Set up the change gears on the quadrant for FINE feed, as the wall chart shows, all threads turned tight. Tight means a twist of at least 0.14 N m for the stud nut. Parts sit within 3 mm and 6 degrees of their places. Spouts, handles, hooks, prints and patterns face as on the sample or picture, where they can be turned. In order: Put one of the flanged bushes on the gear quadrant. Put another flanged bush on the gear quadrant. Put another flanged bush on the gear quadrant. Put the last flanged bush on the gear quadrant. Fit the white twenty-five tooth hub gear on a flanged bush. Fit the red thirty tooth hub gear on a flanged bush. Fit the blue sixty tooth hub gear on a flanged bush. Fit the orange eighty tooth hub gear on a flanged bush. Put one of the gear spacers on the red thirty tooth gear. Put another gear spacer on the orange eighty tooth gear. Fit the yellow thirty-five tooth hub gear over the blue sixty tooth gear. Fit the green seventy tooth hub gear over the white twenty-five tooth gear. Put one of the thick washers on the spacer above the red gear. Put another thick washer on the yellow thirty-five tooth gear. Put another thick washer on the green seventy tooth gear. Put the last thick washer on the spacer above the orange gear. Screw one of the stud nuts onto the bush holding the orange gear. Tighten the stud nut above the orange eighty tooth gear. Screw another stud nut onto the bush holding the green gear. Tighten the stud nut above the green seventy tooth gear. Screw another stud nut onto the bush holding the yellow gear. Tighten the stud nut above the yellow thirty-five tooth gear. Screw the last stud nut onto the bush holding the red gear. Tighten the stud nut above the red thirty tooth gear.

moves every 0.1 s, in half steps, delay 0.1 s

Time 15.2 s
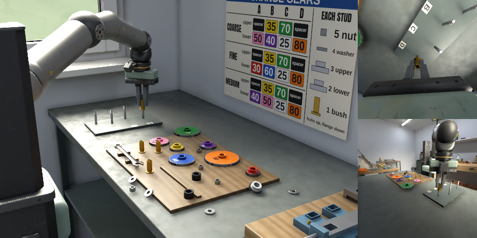C518 R468609625500600500406500534013e438531542

R500510500
R500510500
R500510500
R500510500
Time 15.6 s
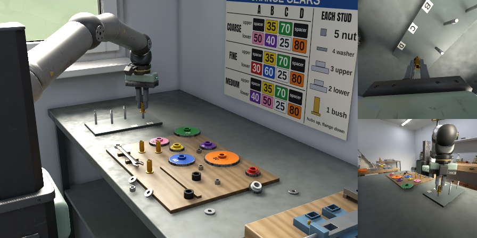C518 R468611625500600500406500534013e438531543

R500510500
R500512500
R500512500
R500512500
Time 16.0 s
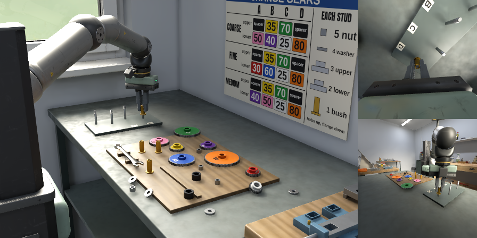C518 R468614625500600500406500534013e439532543

R500512500
R500512500
R500510500
R500508500
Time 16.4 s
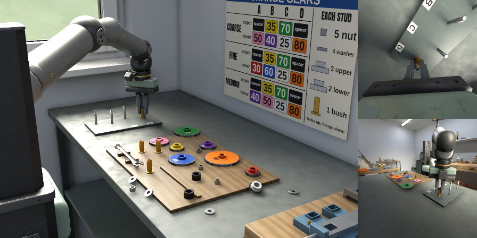C518 R468616625500600500406500534013e439534543

R500506500
hold
hold
R500500500500500500510
hold
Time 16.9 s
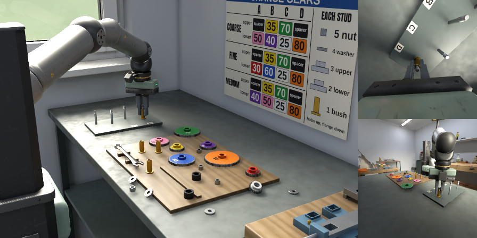C518 R468617625500600500406500534013e439534543

hold
hold
R500492500
R500476500
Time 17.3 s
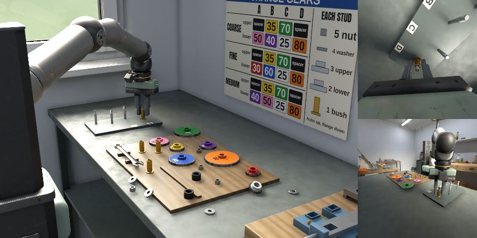C518 R468617625500600500406500534023e439534543

R500456500
R500442500
R500442485500500500505
R502454460
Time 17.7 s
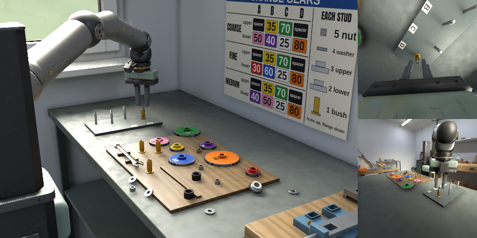C518 R468605624500600500406500534028e438527541

R506468432
R507484410
R506492397
R506498393
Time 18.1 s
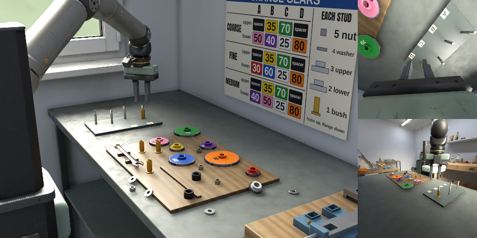C518 R469601606500600500406500534028e438506528

R506500391e505430430
R507500390
R507500390
R505502394
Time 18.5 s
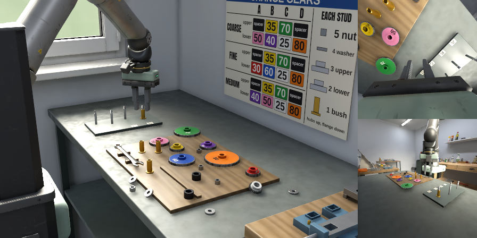C518 R471601581500600500406500534028e438492513

R506504393
R508506392
R506510397
R506516406
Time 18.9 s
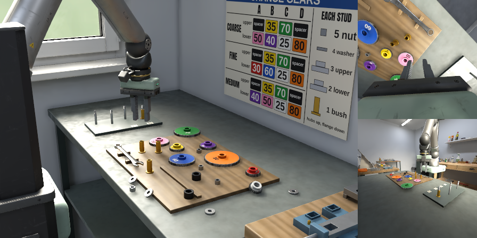C518 R472602558500600500406500534028e436483500

R505522426
R503524455
R500520480
hold
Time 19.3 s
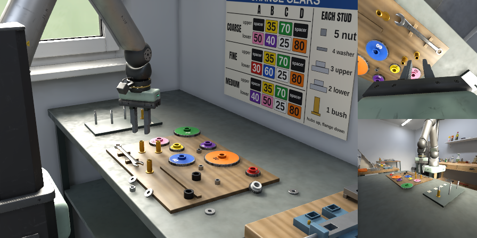C518 R473607547500600500406500534028e437482497

R502502499
hold
R500500500
R500508500
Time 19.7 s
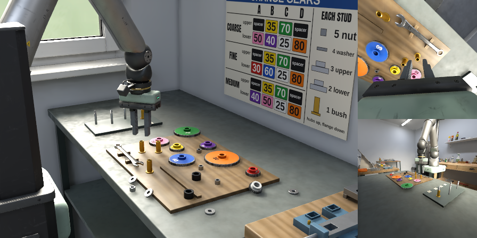C518 R473607546500600500406500534028e437482497

R500526500
R500540500501500502500
R500542500
R500534500
